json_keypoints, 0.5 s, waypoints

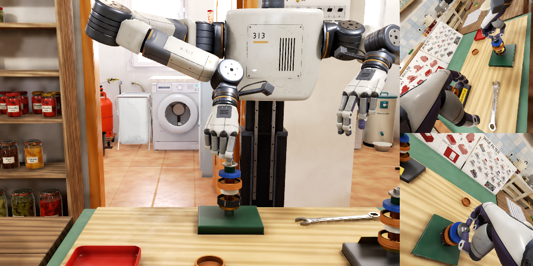R 439 -136 160, 0 0 -100, 100 -9 0, 5, tips 18 32 106, 19 60 107, 6 44 70, -10 40 62, -21 39 56. L 403 156 246, 0 0 -100, -76 66 0, 77, tips 15 -1 124, 24 -92 125, 6 -93 125, -10 -40 66, -22 -39 60. Base. Camera 1378 -158 423, -98 -5 -20, -5 100 0
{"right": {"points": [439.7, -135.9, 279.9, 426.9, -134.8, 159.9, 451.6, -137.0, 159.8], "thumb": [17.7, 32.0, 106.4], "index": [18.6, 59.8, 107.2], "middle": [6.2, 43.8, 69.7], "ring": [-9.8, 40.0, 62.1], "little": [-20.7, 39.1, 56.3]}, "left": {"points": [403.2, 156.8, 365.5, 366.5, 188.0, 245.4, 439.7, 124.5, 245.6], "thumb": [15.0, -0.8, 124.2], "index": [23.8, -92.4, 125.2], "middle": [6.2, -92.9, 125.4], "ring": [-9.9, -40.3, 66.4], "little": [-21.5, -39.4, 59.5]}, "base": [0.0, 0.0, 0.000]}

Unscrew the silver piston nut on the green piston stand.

{"right": {"points": [441.6, -133.8, 279.5, 435.3, -141.9, 159.5, 447.2, -125.9, 159.4], "thumb": [20.5, 54.6, 92.3], "index": [23.1, 38.6, 93.1], "middle": [6.3, 43.8, 63.9], "ring": [-9.7, 40.9, 57.6], "little": [-21.1, 40.4, 52.2]}, "left": {"points": [403.7, 156.9, 365.4, 366.9, 188.2, 245.4, 440.2, 124.7, 245.5], "thumb": [15.2, -1.0, 124.0], "index": [23.8, -92.5, 125.1], "middle": [6.1, -92.5, 125.4], "ring": [-9.9, -40.4, 66.5], "little": [-21.4, -39.5, 59.5]}, "base": [0.0, 0.1, 0.000]}
